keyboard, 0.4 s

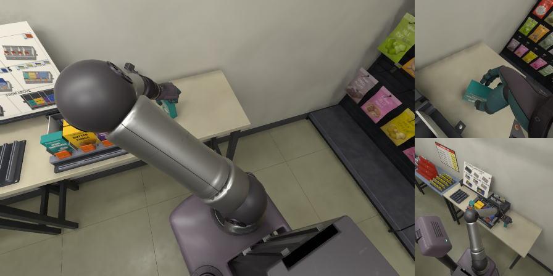R -172 625 566, -15 97 20, 80 0 60, 45, tips 15 17 124, 23 77 125, 6 77 125, -10 40 66, -22 39 60. Base. Camera 694, 0 86 51, 100 0 0

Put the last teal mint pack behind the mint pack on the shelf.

> f3 s1 x15 thumb 0 3 0 index 0 -4 0 middle 0 -4 0
